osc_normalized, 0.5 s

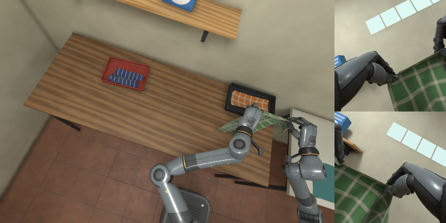R 687 -66 477, 73 23 -65, 66 2 75, 0, tips 19 37 125, 24 53 125, 6 49 125, -13 40 63. L 680 112 477, 72 -26 -64, -67 -1 -74, 0, tips 17 -39 125, 24 -52 125, 6 -51 125, -14 -42 56. Base. Camera 291 490 1146, 35 0 -94, 30 -95 11

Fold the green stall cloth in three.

[0.000, 0.000, 0.000, 0.000, 0.000, 0.000, 1.00, 0.000, 0.000, 0.000, 0.000, 0.000, 0.000, 0.000, 0.000, 0.000, 0.000, 0.000, 0.000, 0.000, 0.000, 0.000, 0.000, 0.000, 0.000, 1.00, 0.000, 0.000, 0.000, 0.000, 0.000, 0.000, 0.000, 0.000, 0.000, 0.000, 0.000, 0.000, 0.000, 0.000, 0.000]
